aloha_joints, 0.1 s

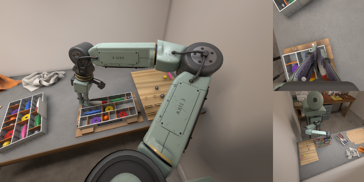R joints 55 114 -79 121 -57 70 171, 606 152 860, 0 32 -95, 97 -24 -8, 8. Torso joints 531. Base. Head -14 46. Camera 234 -20 1262, 67 -17 -72, -24 -97 0
[0.958, 1.981, -1.379, 2.120, -0.994, 1.215, 2.987, 0.07, 0.531, 0.000, 0.000, 0.000, -0.245, 0.803]

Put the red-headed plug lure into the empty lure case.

[0.960, 1.979, -1.381, 2.123, -0.997, 1.210, 2.986, 0.00, 0.531, 0.000, 0.000, 0.000, -0.244, 0.803]
